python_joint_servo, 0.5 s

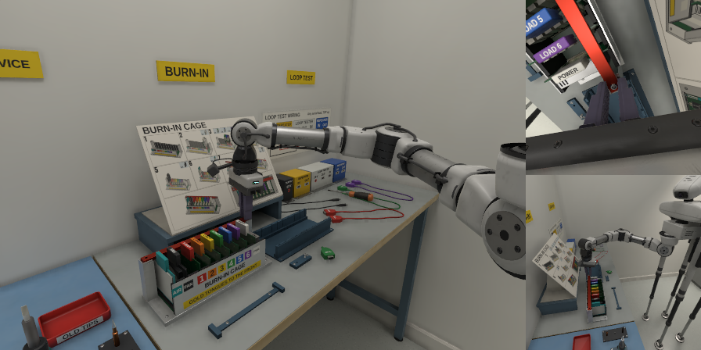R joints 44 96 -86 88 -84 94 -31, 805 3 982, 0 0 -100, 97 -25 0, 14. Torso joints 656. Base. Camera 272 482 1311, 67 -68 -29, -71 -70 1
arm.servo_j([0.763, 1.674, -1.503, 1.528, -1.471, 1.642, -0.542])
arm.gripper.move(0.014)
torso.move(0.656)
base.move(0.000, 0.000, 0.000)

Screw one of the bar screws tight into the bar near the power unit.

arm.servo_j([0.762, 1.648, -1.476, 1.528, -1.497, 1.666, -1.742])
